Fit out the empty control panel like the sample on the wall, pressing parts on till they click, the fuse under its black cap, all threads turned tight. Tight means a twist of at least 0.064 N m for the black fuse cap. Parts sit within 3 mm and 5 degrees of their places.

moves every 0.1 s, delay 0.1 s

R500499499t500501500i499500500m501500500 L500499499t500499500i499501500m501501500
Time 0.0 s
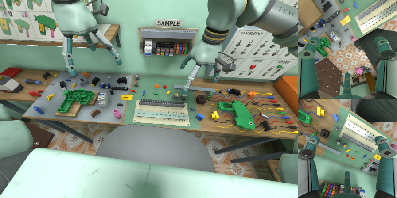C555 R548579330500600500401500512142t500418647i571541647m429541647e610538303 L456558331500600500599500488142t500582647i571459647m429459647e393522308 E507555

R505500495500498500500t500509500i492496500m508496500 L496502496500498500500t500491500i492505500m508505500
R513502490500495501500t500512500i490494500m510494500 L489506492500494500500t500488500i490506500m510506500
R525506480499490501500t500511500i491494500m509494500 L477513486500489500500t500489500i490505500m510505500
R536509472499486502500t500508499i491495499m509495499 L466519480499483499500t500492500i490505500m509505500
R546511464499481502500t500506500i491495500m509495500 L457524476499478499500t500494500i490505500m510505500
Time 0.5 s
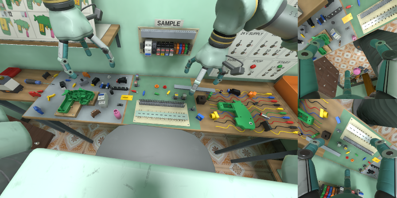C555 R555581324499600499400499501120t500432647i559534647m441534647e617540297 L449562327500600500600500500120t500568647i559466647m441466647e386526304 E507555

R551511461499477502500t500505500i491495500m509495500 L452526474498473499500t500495500i490506500m510506500
R553511459499474502500t500506500i490494500m510494500 L450527473498470500500t500495500i491506500m509506500
R553512460498472503500t500507500i490494500m510494500 L451528474498468500500t500493500i490506500m510506500
R552512460498471503500t500508500i490494500m510494500 L451528474498467500500t500492500i490506500m510506500
R551512461499470503500t500508500i496498500m504498500 L452527475498466500500t500492500i496502500m508505500
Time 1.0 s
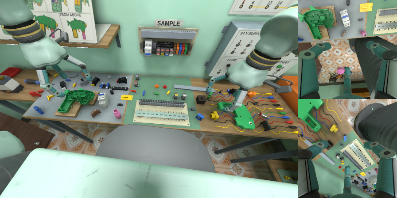C555 R578587308495600496408494462091t500442647i544526647m456526647e638544272 L427575316503600498589499545091t500558647i544475647m456475647e368540285 E507555

R551511461500469503500t500508500i496498500m504498500 L452526475498465501500t500492500i496502500m504502500
R550511461500468503500t500508500i496498500m504498500 L453527475498465501500t500491500i497502500m503501500
R550512460500468502500t500508500 L452527474498466501500t500491500
R550512460501469502500t500507499i486492497m514492497 L452527474498467501500t500497500i492505499m508505499
R550512459502469502500t500503500i499499500m501499500 L452527473499469502500t500487498i479512495m520512495
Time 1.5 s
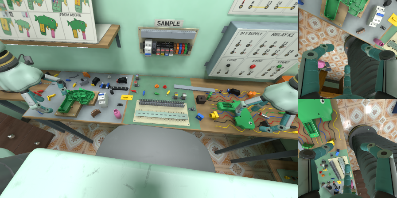C555 R601593290493600494436491424072t500454647i537522646m463522646e647550240 L405588305504600496554501584074t500546647i538478647m462478647e358553258 E507555

R549512458503470501500 L454528473500471503500t500499500i501500500m499500500
R548513457503472499500 L458526474501475503500i506496501
R546514456504474498500 L463522476502479503500e503517454
R542512459504478497500 L470517481502484503500t500502500
R536509463504481496500 L478513485502488503500i502499500
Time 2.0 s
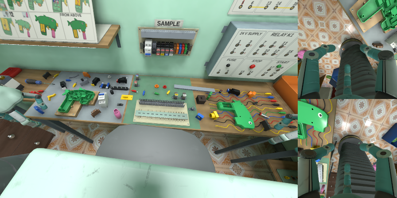C554 R622599272495600497473496404073t500455647i538522647m462522647e645556209 L387599295502600499518501598073t500545647i538478647m462478647e358561235 E507555

R528507470503486496500e486507457 L486508490501493502500
R521505477502489496500 L493504495
R513503486502493497500
R507501493
R502500497
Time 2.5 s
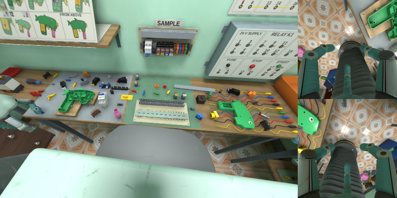C554 R631602263500600500488500401073t500455647i538522647m462522647e640558195 L383601293500600500512500599074t500545647i539478647m461478647e359563230 E507555

hold
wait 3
L500498499
R499498499 L500498498
hold
hold
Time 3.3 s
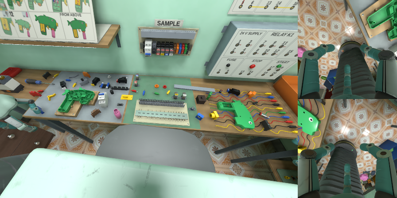C554 R631601263500600500488500401073t500455647i538522647m462522647e640558195 L383601292500600500512500599074t500545647i539478647m461478647e359562230 E507555

R500499499
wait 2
B500496500
B499486502
B498472503
B497458505
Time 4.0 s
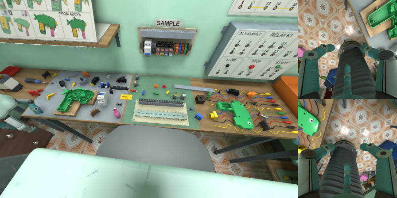C555 R632600262501600500488500401073t500455647i538522647m462522647e643558194 L384602292501600499512500599074t500545647i539478647m461478647e361562230 E507555

B496448506
B495441507
B495438506
B495439506
B496444506
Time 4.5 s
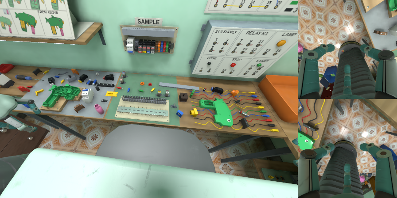C554 R631602263500600500488500401073t500455647i538522647m462522647e636558195 L383601292500600500512500599074t500545647i539478647m461478647e355562231 E507555

B496452506
B497463504
B498476503
hold
hold
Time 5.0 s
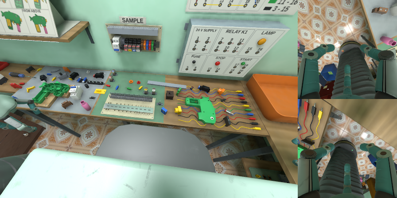C554 R630602263500600500488500401073t500455647i538522647m462522647e638558196 L382601292499600500512500599074t500545647i539478647m461478647e357563230 E507555

hold
hold
hold
hold
hold
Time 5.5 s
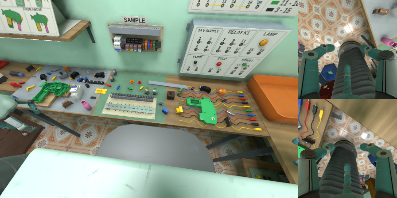C554 R631601263500600500488500401073t500455647i538522647m462522647e640558195 L383601292500600500512500599074t500545647i539478647m461478647e359562230 E507555

hold
hold
L502501509502500500500
L506503522504500500500
L512505539507500500500
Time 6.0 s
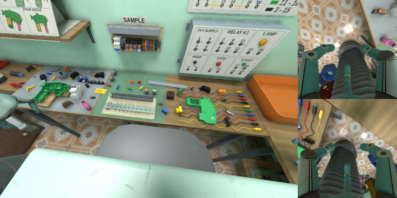C554 R631601263500600500488500401073t500455647i538522647m462522647e640558195 L384602296500600502512498599074t500545647i539478647m461478647e358563233 E507555

L515507553510499500500
L518508563513499500500
L519508568516499500500
L520508569518499499500
L520508570520499499500
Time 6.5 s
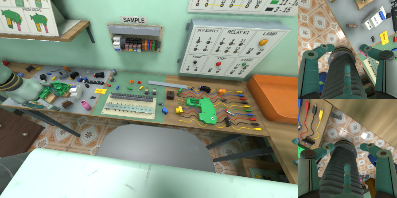C554 R631601263500600500488500401073t500455647i538522647m462522647e640558195 L392606323499598521511480597074t500545647i539478647m461478647e358559251 E507555

L520508569520499499500
L519508569521499499500
L519509569521499499500
Re501500501 L519512569521500498500e511488541
L518516569520500497500e515490545
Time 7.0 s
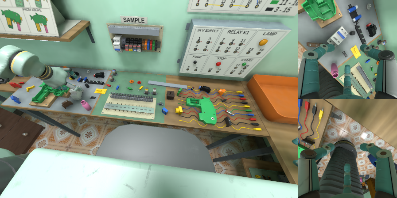C554 R631602262500600500488500401073t500455647i538522647m462522647e640558194 L400610356500587549509452587074t500545647i539478647m461478647e361553269 E507555

L517521568519500497500
L515525563517499496500
L513526558515499496500
L511523549512500497500
L508520540509500498500
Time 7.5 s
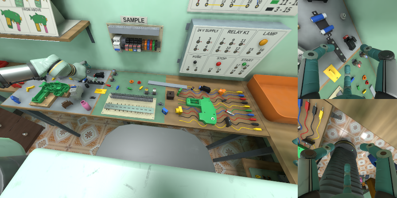C555 R631601262500600500488500401073t500455647i538522647m462522647e640558194 L407620384504573568506432573074t500545647i539478647m461478647e369553289 E507555

L505515529506500498500
L503512519
L501506509
L500502503
hold
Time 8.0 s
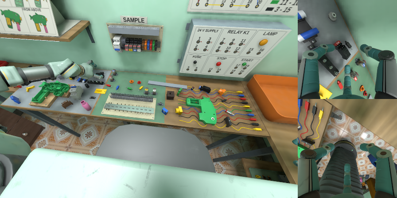C555 R631601262500600500488500401073t500455647i538522647m462522647e640558194 L409625393505570571505428570074t500545647i539478647m461478647e373557295 E507555

hold
Li510494500m490494500
Li511493500m489493500
Lm490494500
hold
Li502499500
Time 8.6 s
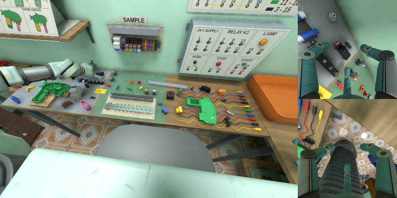C555 R631601262500600500488500401073t500455647i538522647m462522647e640558194 L409625393505570572505428570090t500545647i549471647m451472647e373557295 E507555

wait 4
Lt500480500
Lt500484503
Lt500473495
Lt500467483
Lt500467481
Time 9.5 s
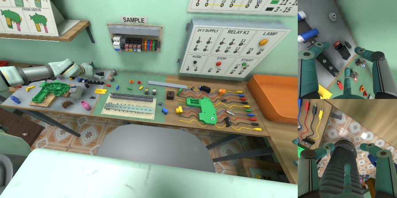C555 R631601262500600500488500401073t500455647i538522647m462522647e640558194 L409625393505570572505428570079t500527648i550471647m450471647e373557295 E507555

Lt500474483
Lt500480486
Lt500483486
Lt500484485
Lt500489488
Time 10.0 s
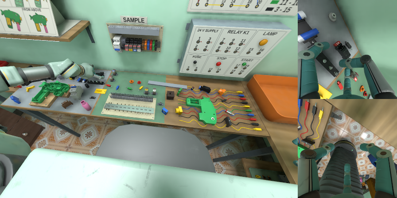C555 R631601262500600500488500401073t500455647i538522647m462522647e640558194 L409625393505570572505428570072t500484621i550471647m450471647e373557295 E507555

Lt500494489
hold
Lt500500495
L500500501t500501496
L500506508501500500500t500501497e507502510
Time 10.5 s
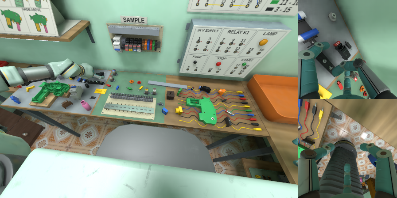C555 R631601262500600500488500401073t500455647i538522647m462522647e640558194 L409625393505570572505428570079t500473605i550471647m450471647e373557295 E507555

L501512516t500500498e513504518
L501516520t500500499
L501515518
L500509510
L500503503t500500501
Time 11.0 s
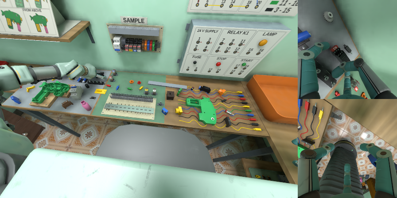C555 R631602262500600500488500401073t500455647i538522647m462522647e640559194 L409631400505569572505428569079t500473602i550471647m450471647e377559301 E507555

hold
Lt500500502
hold
Lt500500502i492505500m509505500
Li483510500m517510500
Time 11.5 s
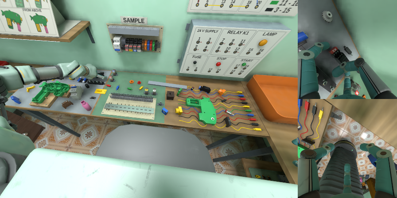C555 R631602262500600500488500401073t500455647i538522647m462522647e640559194 L409632401505569572505428569077t500473605i549471647m451472647e378560302 E507555

hold
Lt500500498i488507500m512507500
Lt500500497i481508497m518508497
Lm519506497
hold
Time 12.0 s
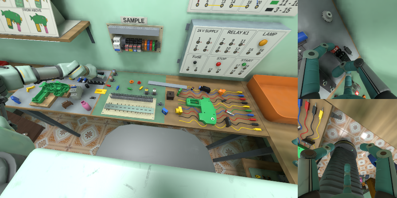C555 R631602262500600500488500401073t500455647i538522647m462522647e640559194 L409632401505569572505428569062t500473603i541481648m459481647e378560302 E507555

Li481503497m519503497
Lt500500501
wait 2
L500490498
L500481494
L503471481499498500500
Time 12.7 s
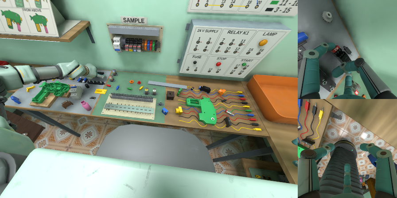C555 R631602262500600500488500401073t500455647i538522647m462522647e640559194 L409631401505569572505428569062t500473604i541481647m459481647e378560302 E507555

L507467466497495500500
L519469455493488498500e491482487
L530474451489481497500e502480502
L539480452487474496500e513479517
L541484453486470497500e525478530
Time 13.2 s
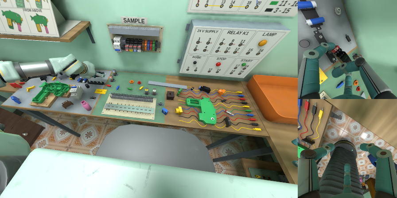C554 R631602262500600500488500401073t500455647i538522647m462522647e640559194 L418618383494577564487436576062t500473604i541481647m459481647e375551298 E507555

L540488454487467498500
L539490454489465500500
L539493454491463502500
L539496454493461503500
L539498455496461505500
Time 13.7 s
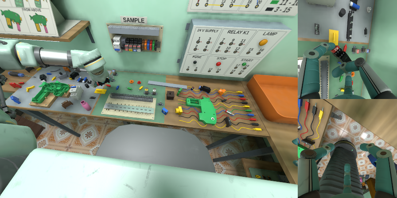C555 R631602262500600500488500401073t500455647i538522647m462522647e640559194 L435614362466585540447447567062t500473604i541481647m459481647e392542315 E507555

L539499455498462507500
L540501454499464510500
L540504453501465511500e577502533
L540509452502469512500e577506527
L537513455503473512500e574508520
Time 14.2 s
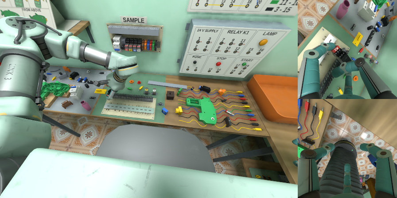C555 R631602262500600500488500401073t500455647i538522647m462522647e639559194 L452615340439578513427438530062t500473604i541481647m459481647e423541331 E507555

L529521464503480509500
L518526476502487506500
L508527488501494503500
L502522495
L500513498
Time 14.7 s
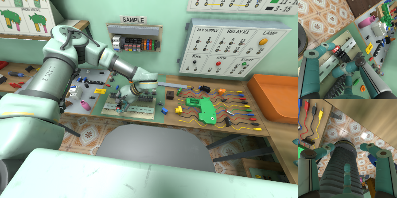C555 R631601262500600500488500401073t500455647i538522647m462522647e639558194 L460624330430571503430430514062t500473604i541481647m459481647e439549335 E507555

L499505499
hold
hold
hold
hold
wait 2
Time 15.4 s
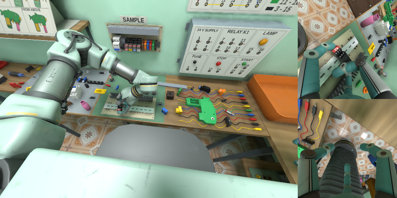C555 R631601262500600500488500401073t500455647i538522647m462522647e639558194 L460627330430571503430431515062t500473604i541481647m459481647e439552335 E507555

L499499501499499500500
L499499502498499499500
hold
hold
L499502499
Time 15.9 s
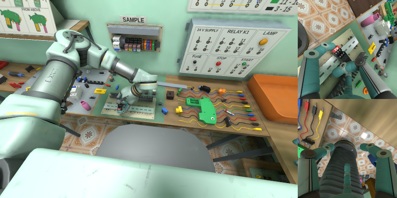C555 R631601262500600500488500401073t500455647i538522647m462522647e639558194 L460627331431572501429431515062t500473604i541481647m459481647e439552335 E507555

L499505499
L499507499
L499505499
L499504499
L499503499
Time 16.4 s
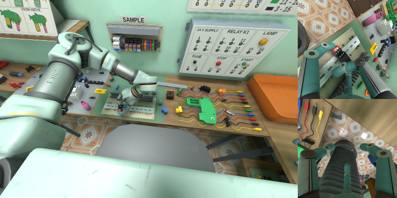C555 R631601262500600500488500401073t500455647i538522647m462522647e639558194 L460629330431572501429431515062t500473604i541481647m459481647e439554335 E507555

hold
L499501498501500500500
L499501497504500500500
L499501495507500499500
L499502496508500499500
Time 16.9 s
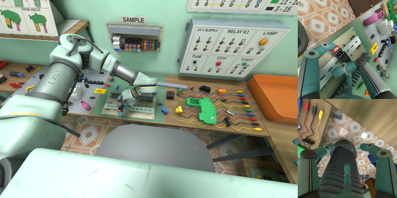C555 R631601262500600500488500401073t500455647i538522647m462522647e639558194 L460631330431572504429431513062t500473604i541481647m459481647e439555335 E507555

L499502497507500499500
hold
hold
L499499499
hold
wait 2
